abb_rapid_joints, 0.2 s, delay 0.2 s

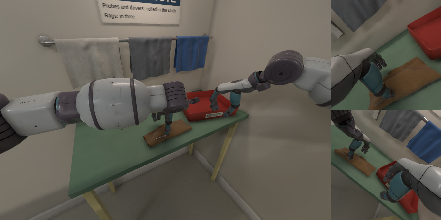R joints 112 89 -66 124 84 -58 16, 640 -402 134, 8 3 -100, 93 36 8, 36, tips 21 30 153, 30 86 154, 6 86 155. L joints 126 14 -91 107 48 -98 102, 723 -149 48, 8 1 -100, -98 -19 -8, 86, tips 22 -5 153, 30 -110 154, 6 -111 154. Torso joints 269. Base. Head -17 33. Camera 266 -26 438, 80 -25 -54, -29 -96 0
T_ROB_R: MoveAbsJ [111.7,89.2,-65.6,123.6,84.5,-57.5,16.0], vmax, fine, tool0;
T_ROB_R: g_MoveTo 35.6;
T_ROB_R: Set_thumb [21.4,29.8,153.5];
T_ROB_R: Set_index [29.9,86.0,154.4];
T_ROB_R: Set_middle [5.7,85.7,154.7];
T_ROB_L: MoveAbsJ [125.9,13.8,-91.2,106.6,48.2,-98.2,101.6], vmax, fine, tool0;
T_ROB_L: g_MoveTo 85.6;
T_ROB_L: Set_thumb [21.5,-4.6,153.2];
T_ROB_L: Set_index [30.1,-110.3,154.5];
T_ROB_L: Set_middle [5.9,-110.8,154.3];
Set_torso [269.4];
Set_base [0.0,0.0,0.0];
Set_head [-17.0,33.0];

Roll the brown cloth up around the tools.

T_ROB_R: MoveAbsJ [111.9,89.2,-65.4,123.6,84.6,-57.7,16.0], vmax, fine, tool0;
T_ROB_R: g_MoveTo 35.9;
T_ROB_R: Set_thumb [21.4,29.5,153.6];
T_ROB_R: Set_index [29.9,86.1,154.4];
T_ROB_R: Set_middle [5.7,86.0,153.9];
T_ROB_L: MoveAbsJ [127.8,13.9,-91.5,108.1,47.5,-99.3,102.5], vmax, fine, tool0;
T_ROB_L: g_MoveTo 85.7;
T_ROB_L: Set_thumb [21.1,-4.8,152.8];
T_ROB_L: Set_index [30.1,-110.6,154.4];
T_ROB_L: Set_middle [6.0,-111.0,154.3];
Set_torso [268.1];
Set_base [0.0,-0.2,0.0];
